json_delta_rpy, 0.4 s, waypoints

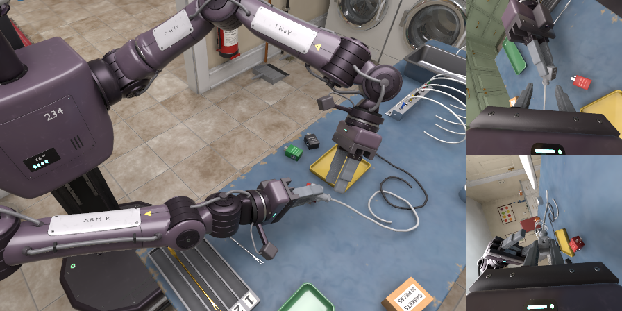R 584 363 104, 33 92 -22, -25 -14 -96, 20. L 605 405 129, 17 -58 -80, -64 55 -54, 46. Camera 757 0 642, -51 43 -75, 66 75 -2

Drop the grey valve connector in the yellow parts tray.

{"right": {"position": {"x": 0.2, "y": 0.0, "z": -0.2}, "grip": 0.00}, "left": {"position": {"x": 5.4, "y": -20.1, "z": -32.1}, "rotation": {"roll": -0.1, "pitch": 0.2, "yaw": -0.1}, "grip": 0.36}}
